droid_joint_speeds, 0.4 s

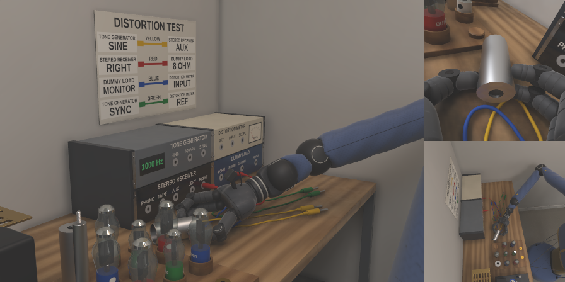R joints 66 61 -94 118 -9 4 145, 709 -73 19, 34 86 -38, 94 -31 15, 38, tips 0 -30 158, 15 30 160, -15 30 160. Torso joints 676. Base. Camera -6 528 403, 71 -68 -19, -69 -72 0

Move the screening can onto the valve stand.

[0.03, 0.02, 0.03, 0.03, -0.04, 0.00, 0.04, 0.86, 0.000, 0.003, 0.000, 0.000, -0.005, -0.002, 0.000, -0.003, -0.002, 0.000, 0.000, 0.000, 0.000]
